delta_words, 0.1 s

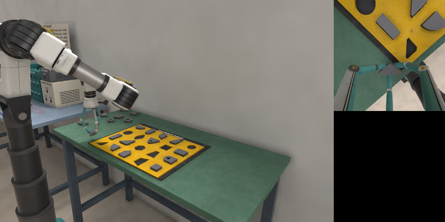R -409 519 1216, 0 100 0, -43 0 -90, 26, tips 0 -17 198, 17 11 199, -18 11 199. Base. Camera 572, 0 31 95, 100 0 0

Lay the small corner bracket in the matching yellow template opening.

R right 16 near 19 cw 24 close 15t500520493i471485488m529481487 B500500500
